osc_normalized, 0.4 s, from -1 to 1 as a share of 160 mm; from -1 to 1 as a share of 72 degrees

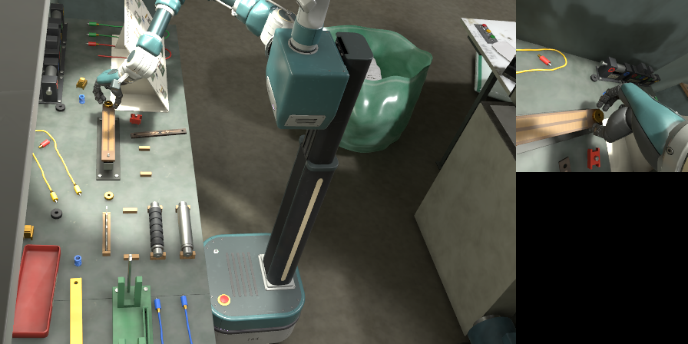R 541 -219 95, -1 0 -100, 80 -60 -1, 33, tips 15 23 124, 24 70 125, 6 71 125, -10 40 66, -22 39 60. Base. Camera 573 1259 1389, -25 -65 -72, -97 18 18

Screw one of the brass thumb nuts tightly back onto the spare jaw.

[-0.004, -0.005, -0.007, 0.000, -0.002, 0.326, 0.31, 0.000, 0.000, 0.000, 0.000, 0.000, 0.000, 0.000, 0.000, 0.000, 0.000, 0.000, 0.000, 0.000, 0.000, 0.000, 0.000, 0.000, 0.000]
